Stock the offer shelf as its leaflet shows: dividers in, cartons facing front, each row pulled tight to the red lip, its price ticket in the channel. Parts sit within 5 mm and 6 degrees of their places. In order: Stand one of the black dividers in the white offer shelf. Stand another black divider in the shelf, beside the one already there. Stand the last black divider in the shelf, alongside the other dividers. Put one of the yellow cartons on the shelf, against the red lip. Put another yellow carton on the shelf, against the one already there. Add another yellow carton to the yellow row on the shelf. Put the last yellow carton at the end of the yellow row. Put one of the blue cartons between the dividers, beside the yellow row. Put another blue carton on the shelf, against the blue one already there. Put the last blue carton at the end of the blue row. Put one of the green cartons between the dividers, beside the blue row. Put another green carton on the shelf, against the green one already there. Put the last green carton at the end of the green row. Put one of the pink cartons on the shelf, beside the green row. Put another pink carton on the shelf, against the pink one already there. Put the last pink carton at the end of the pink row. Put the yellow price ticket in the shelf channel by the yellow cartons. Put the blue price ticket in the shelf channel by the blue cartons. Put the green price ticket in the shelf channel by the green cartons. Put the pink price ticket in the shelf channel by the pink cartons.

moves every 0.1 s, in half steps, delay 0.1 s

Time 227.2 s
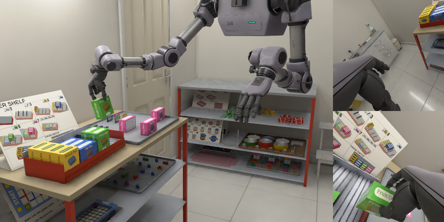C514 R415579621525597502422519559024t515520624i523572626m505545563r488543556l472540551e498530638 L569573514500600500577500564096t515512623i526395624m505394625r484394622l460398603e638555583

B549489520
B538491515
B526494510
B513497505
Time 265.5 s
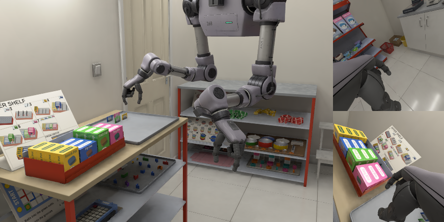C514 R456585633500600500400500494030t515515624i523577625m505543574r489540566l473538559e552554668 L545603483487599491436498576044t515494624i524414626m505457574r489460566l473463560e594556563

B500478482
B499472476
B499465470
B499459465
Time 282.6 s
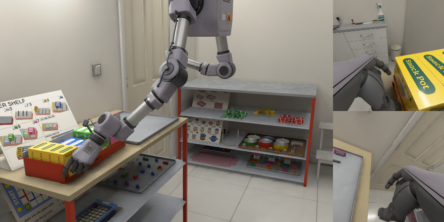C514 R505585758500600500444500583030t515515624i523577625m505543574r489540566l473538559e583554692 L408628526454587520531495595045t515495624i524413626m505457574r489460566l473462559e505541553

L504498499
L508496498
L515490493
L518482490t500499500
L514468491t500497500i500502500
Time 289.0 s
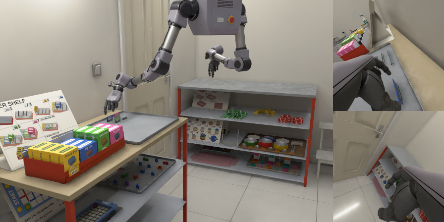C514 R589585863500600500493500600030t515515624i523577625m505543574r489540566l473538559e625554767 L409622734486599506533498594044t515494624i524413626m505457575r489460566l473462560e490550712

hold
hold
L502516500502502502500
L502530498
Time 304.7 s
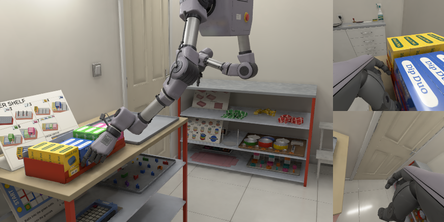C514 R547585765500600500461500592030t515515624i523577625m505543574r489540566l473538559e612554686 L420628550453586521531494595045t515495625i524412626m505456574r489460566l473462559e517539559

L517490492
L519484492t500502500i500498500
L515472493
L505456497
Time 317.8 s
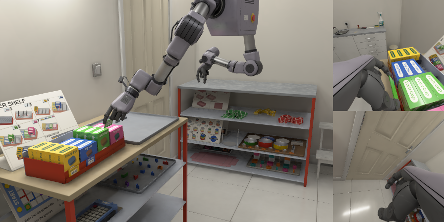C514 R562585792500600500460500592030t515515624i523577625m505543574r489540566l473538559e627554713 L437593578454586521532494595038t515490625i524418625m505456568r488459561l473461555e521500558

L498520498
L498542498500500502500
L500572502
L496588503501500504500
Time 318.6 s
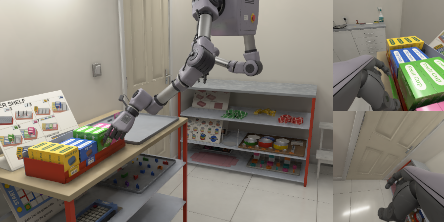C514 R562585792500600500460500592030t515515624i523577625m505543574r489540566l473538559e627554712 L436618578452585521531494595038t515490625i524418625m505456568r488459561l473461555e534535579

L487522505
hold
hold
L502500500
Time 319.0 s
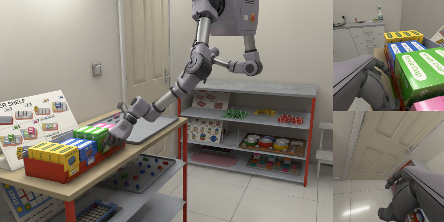C514 R562585792500600500460500592030t515515624i523577625m505543574r489540566l473538559e627554712 L434623579452585521531494595038t515490625i524418625m505456568r488459561l473461555e532538583

hold
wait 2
L500500502
hold
hold
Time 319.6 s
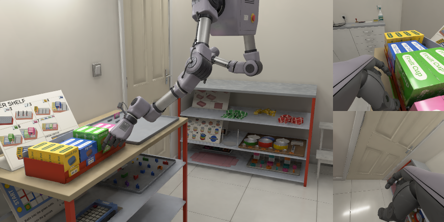C514 R562585792500600500460500592030t515515624i523577625m505543574r489540566l473538559e627554712 L434623580452585521531494595038t515490625i524418625m505456568r488459561l473461555e533538583

hold
L494506501500500502500
L490512502
L493514504500502502500
L498514502
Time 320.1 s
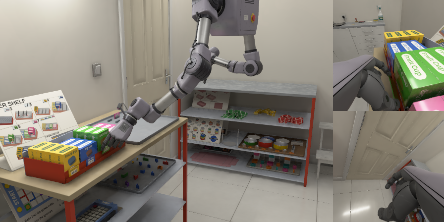C514 R562585792500600500460500592030t515515624i523577625m505543574r489540566l473538559e627554712 L433624580451585521531494595038t515490625i524418625m505456568r488459561l473461555e532539585

L500514500
L500512500
hold
hold
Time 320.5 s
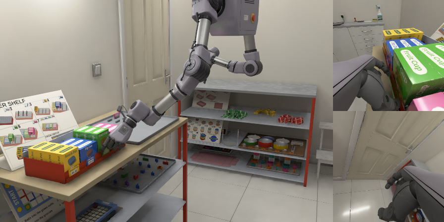C514 R562585792500600500460500592030t515515624i523577625m505543574r489540566l473538559e627554712 L432627580451585521532494595038t515490625i524418625m505456568r488459561l473461555e531541587

L500500500
hold
Lt500497500i500503500
Lt500499500i500501500
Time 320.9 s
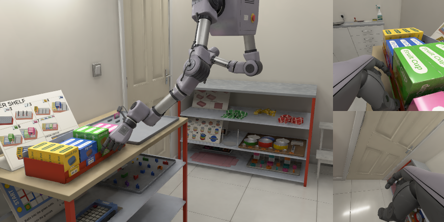C514 R562585792500600500460500592030t515515624i523577625m505543574r489540566l473538559e627554712 L432627580451585521532494595038t515490625i524418625m505456568r488459561l473461555e531541587

Lt500501500i500499500
hold
Lt500501500i500499500
Lt500501500i500499500
Lt500503500i500497500
Lt500503500
Li500496500m500500503r500501502l500501502
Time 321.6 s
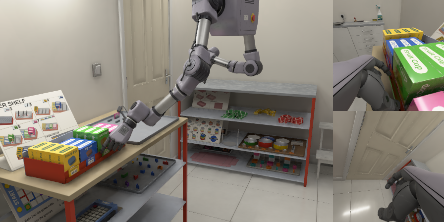C514 R562585792500600500460500592030t515515624i523577625m505543574r489540566l473538559e627554712 L432627580451585521532494595041t515492625i524416625m505456568r488459561l473461555e531541587

Lm500500504r500501504l500501503
Lt500501500m500500504r500501504l500501503
L505500497499498496500m500500503r500500503l500500502
L511498494497498495500r500500502l500500502
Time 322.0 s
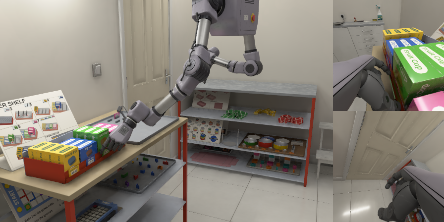C514 R562585792500600500460500592030t515515624i523577625m505543574r489540566l473538559e627554712 L433627580451585521531494595045t515494625i524412625m505456572r489460564l473463558e531541587

L511498485497500495500
L504500479m500500501
L493502477
L484502483
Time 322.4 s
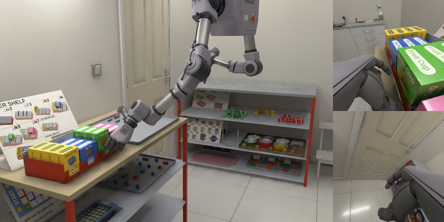C514 R562585792500600500460500592030t515515624i523577625m505543574r489540566l473538559e627554712 L434627577454587520531495595045t515495625i524412625m505456574r489460566l473462560e532540586

L482502492
L484502499
L490502502
L493502504
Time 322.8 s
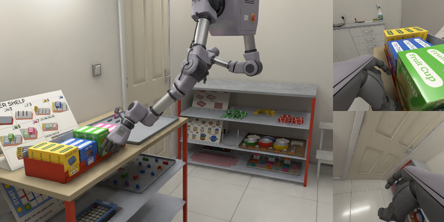C514 R562585792500600500460500592030t515515624i523577625m505543574r489540566l473538559e627554712 L431628575454587520531495595045t515495625i524412625m505456574r489460566l473462560e528540587

hold
L500500500
hold
hold
L504498499
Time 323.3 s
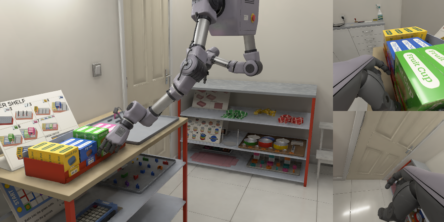C514 R562585792500600500460500592030t515515624i523577625m505543574r489540566l473538559e627554712 L430628575454587520531495595045t515495625i524412625m505456574r489460566l473462560e528540588

L507494496
L517490492
L520482490t500502500i500498500
L515470493
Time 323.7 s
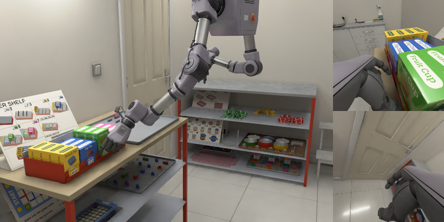C514 R562585792500600500460500592030t515515624i523577625m505543574r489540566l473538559e627554712 L433626574454587519531495595046t515495625i524412625m505456574r489460566l473462560e529539585

L504452497
L498430500
L497412507499496496500
L496410529497488486500
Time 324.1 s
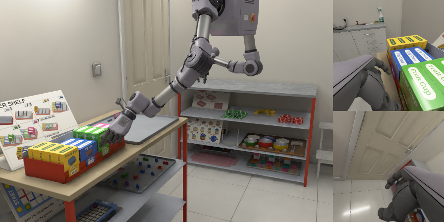C514 R562585792500600500460500592030t515515624i523577625m505543574r489540566l473538559e627554713 L434612574454587519530495595048t515496625i524411625m505456574r489460566l473462560e531528572

L493420557493480477500
L490444580489472466500
L490468590489466459500
L492486581492472463500
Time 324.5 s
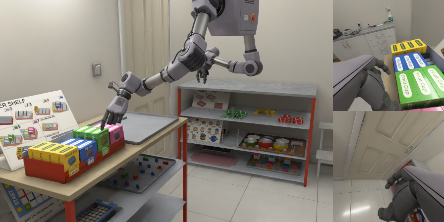C514 R562585792500600500460500592030t515515624i523577625m505543574r489540566l473538559e627554712 L433599588472596506510497599048t515496625i524411625m505456574r489460566l473462560e522532579

L494492560494480473500
L496498531497488484500
hold
hold
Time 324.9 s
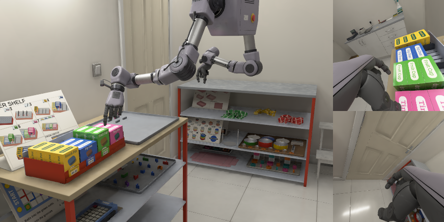C514 R562585792500600500460500592030t515515624i523577625m505543574r489540566l473538559e627554712 L432598596484599502500498600048t515496625i524411625m505456574r489460566l473462560e516539592

hold
B501499500
B504496497
B510490493
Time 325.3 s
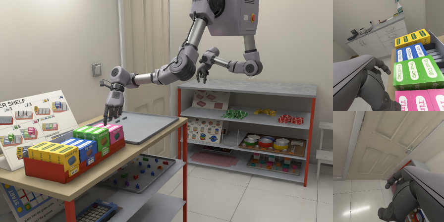C514 R562585792500600500461500592030t515515624i523577625m505543574r489540566l473538559e627554713 L432598597485599501500499600048t515496625i524411625m505456574r489460566l473462560e516539593

B516482489
L499500504 B523475484
B530468479
B535463476
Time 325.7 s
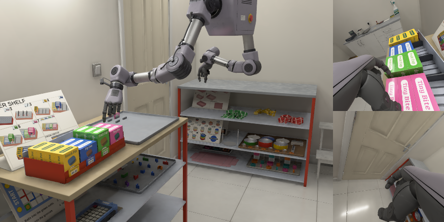C514 R565585804500600500464500593030t515515624i523577625m505543574r489540566l473538559e627554720 L428598613485599502504498600048t515496625i524411625m505456574r489460566l473462560e513539603

B539459474
B542454471
B545450468
B547449467
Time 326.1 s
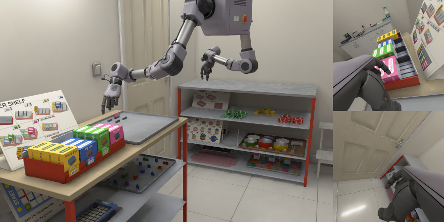C514 R573585830500600500472500596030t515515624i523577625m505543574r489540566l473538559e628554741 L421598651485599503512499599048t515496625i524411625m505456574r489460566l473462560e505539633

B547449467
B547449467
B545451468
B543453469
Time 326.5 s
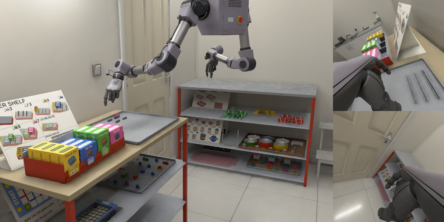C514 R588585864500600500482500598030t515515624i523577625m505543574r489540566l473538559e633554772 L417598703485599505523499597048t515496625i524411625m505456574r489460566l473462560e498539680

B539457472
B534463476
B530468479
B524474483
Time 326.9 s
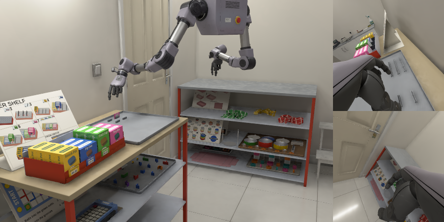C514 R600585886500600500490500599030t515515624i523577625m505543574r489540566l473538559e639554791 L418598738486599506530498595048t515496625i524411625m505456574r489460566l473462560e497539709

B518481488
B511488492
hold
hold
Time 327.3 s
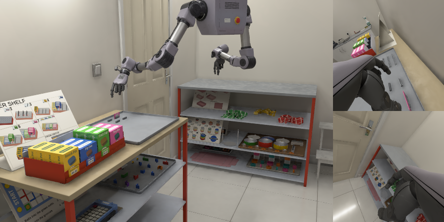C514 R605585893500600500492500600030t515515624i523577625m505543574r489540566l473538559e641554797 L419598750486599507532498595048t515496625i524411625m505456574r489460566l473462560e497539719

hold
hold
hold
hold
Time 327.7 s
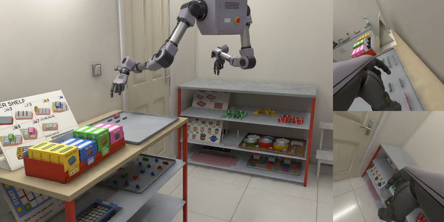C514 R605585893500600500492500600030t515515624i523577625m505543574r489540566l473538559e641554796 L419598749486599507532498595048t515496625i524411625m505456574r489460566l473462560e497539718

L500524502
L499554504
L500582508500502500500
L498596509
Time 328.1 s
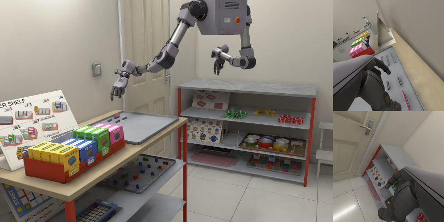C514 R605585893500600500492500600030t515515624i523577625m505543574r489540566l473538559e640554796 L418609750486599507533498594048t515496625i524411625m505456574r489460566l473462560e499543725

L500586508
L499564506
L498534502500502502500
L500512500
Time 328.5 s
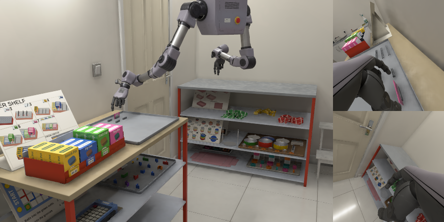C514 R605585893500600500492500600030t515515624i523577625m505543574r489540566l473538559e640554797 L418622752486599507534498594048t515496625i524411625m505456574r489460566l473462560e501547735

hold
hold
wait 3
L500500498
hold
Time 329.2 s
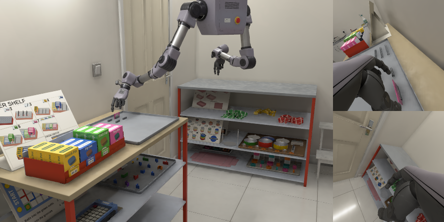C514 R605585893500600500492500600030t515515624i523577625m505543574r489540566l473538559e641554797 L418623751486599507534498594048t515496625i524411625m505456574r489460566l473462560e501547734

hold
hold
L498514500
L498528500500498500500
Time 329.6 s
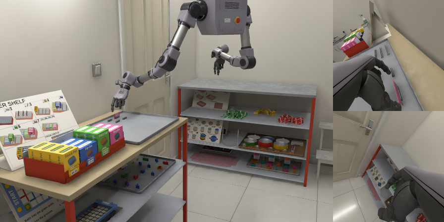C514 R605585893500600500492500600030t515515624i523577625m505543574r489540566l473538559e641554797 L418624751486599507534498594048t515496625i524411625m505456574r489460566l473462560e501547735

L500532500
L500528500
L502518500
hold
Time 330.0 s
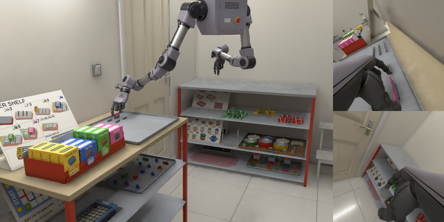C514 R605585893500600500492500600030t515515624i523577625m505543574r489540566l473538559e641554797 L418629751486599507533498594048t515496625i524411625m505456574r489460566l473462560e501547740

L500502500
Li500503500
L500500500t500497500i499506500
hold
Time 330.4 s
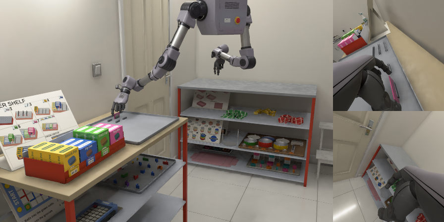C514 R605585893500600500492500600030t515515624i523577625m505543574r489540566l473538559e641554797 L418630751486599507533498594046t515496625i524413625m505456574r489460566l473462560e501548740

Li499505500
Lt500497500
hold
hold
Lt500498500
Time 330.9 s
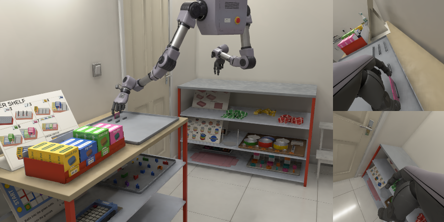C514 R605585893500600500492500600030t515515624i523577625m505543574r489540566l473538559e641554797 L418630751486599507533498594039t515491625i524418625m505456574r489460566l473462560e501548740

hold
Lt500498500
Lt500498500
Li500504500m500500499r500500499l500500499
Li499505500m500500497r500500497l500500498
Lt501498500l500500497
Lt501497500i500504500m500500497r500500497
Lt501496500m500500497r500499498l500500498
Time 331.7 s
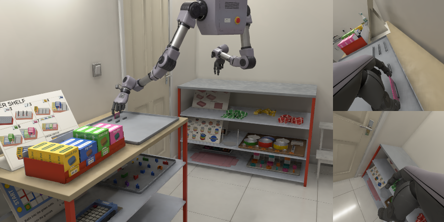C514 R605585893500600500492500600030t515515624i523577625m505543574r489540566l473538559e641554797 L418630751486599507533498594039t515491625i523420626m505456572r489460563l473462557e501548740

Lt500496500m500500497r500499498l500499498
Li500504500
L500496500
L500490500
